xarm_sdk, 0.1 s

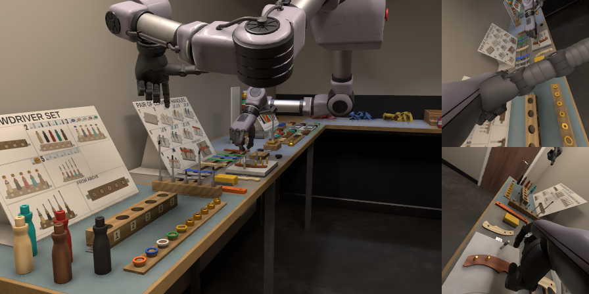R 358 -213 932, 1 0 -100, 25 97 0, 18, tips 15 23 109, 23 69 110, 5 44 75, -11 40 66, -27 38 59. L 390 329 1122, -9 15 -99, -49 85 17, 76, tips 122 -1 32, 30 -143 97, 5 -40 64, -11 -38 59, -27 -36 55. Base. Camera -73 1118 1196, 36 -92 -18, -93 -37 0
right.set_servo_cartesian([357.5, -213.4, 931.6, -180.0, 0.4, 165.3])
right.set_gripper_position(161)
right.move_thumb(15.2, 23.3, 108.9)
right.move_index(22.9, 69.0, 110.2)
right.move_middle(5.0, 43.9, 74.9)
right.move_ring(-11.3, 40.1, 65.6)
right.move_little(-27.1, 38.0, 59.3)
left.set_servo_cartesian([390.0, 329.2, 1122.1, 170.1, -0.2, -150.1])
left.set_gripper_position(671)
left.move_thumb(122.0, -0.7, 31.8)
left.move_index(30.3, -142.9, 97.1)
left.move_middle(5.0, -40.2, 63.7)
left.move_ring(-11.2, -37.8, 59.0)
left.move_little(-26.7, -35.6, 54.7)
base.move(0.0, 0.0, 0.0)

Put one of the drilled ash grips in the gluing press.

right.set_servo_cartesian([407.0, -216.0, 935.7, -180.2, 0.1, 165.9])
right.set_gripper_position(160)
right.move_thumb(15.1, 23.4, 108.9)
right.move_index(23.1, 69.0, 110.1)
right.move_middle(5.0, 44.0, 75.0)
right.move_ring(-11.5, 40.3, 65.6)
right.move_little(-27.4, 37.9, 59.4)
left.set_servo_cartesian([390.2, 329.3, 1122.4, 170.1, -0.2, -150.1])
left.set_gripper_position(672)
left.move_thumb(122.3, -1.1, 32.2)
left.move_index(30.8, -143.0, 97.0)
left.move_middle(5.0, -39.9, 64.5)
left.move_ring(-10.9, -37.1, 58.6)
left.move_little(-26.9, -34.8, 55.3)
